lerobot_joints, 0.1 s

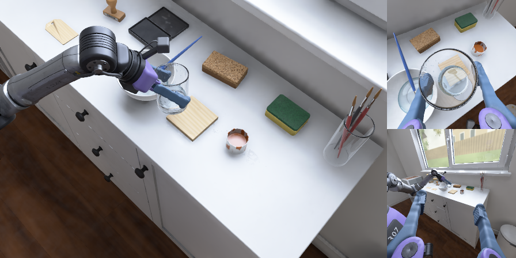R joints 34 32 -11 122 -76 65 -8, 426 -99 1117, 13 99 -7, 92 -15 -36, 100. L joints -5 51 33 112 -130 82 27, 458 578 930, 65 13 -75, 42 -88 21, 85. Torso joints 182. Camera 473 62 1638, 3 50 -87, 100 -3 2
{"right_j1.pos": 33.7, "right_j2.pos": 31.9, "right_j3.pos": -10.9, "right_j4.pos": 121.5, "right_j5.pos": -75.6, "right_j6.pos": 65.2, "right_j7.pos": -7.8, "right_grip.pos": 100, "left_j1.pos": -5.1, "left_j2.pos": 51.0, "left_j3.pos": 32.6, "left_j4.pos": 111.6, "left_j5.pos": -129.6, "left_j6.pos": 82.1, "left_j7.pos": 26.6, "left_grip.pos": 85, "t1.pos": 182.0}

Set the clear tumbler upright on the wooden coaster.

{"right_j1.pos": 33.6, "right_j2.pos": 31.9, "right_j3.pos": -10.9, "right_j4.pos": 121.6, "right_j5.pos": -75.5, "right_j6.pos": 65.2, "right_j7.pos": -7.8, "right_grip.pos": 100, "left_j1.pos": -5.3, "left_j2.pos": 52.0, "left_j3.pos": 31.9, "left_j4.pos": 109.0, "left_j5.pos": -125.5, "left_j6.pos": 78.3, "left_j7.pos": 17.3, "left_grip.pos": 75, "t1.pos": 182.1}
